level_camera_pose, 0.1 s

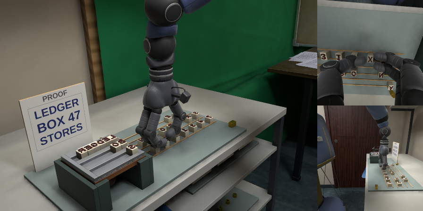R -4 393 734, 0 100 0, -70 0 -71, 17, tips 0 -21 159, 15 19 160, -15 19 160. Base. Camera 421, -2 37 93, 100 5 0
R499598434500600500430500429017t500500500i500500500m500500500 B500500500

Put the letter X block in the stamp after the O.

R499598434500600500430500429007t500505500i500495500m500495500
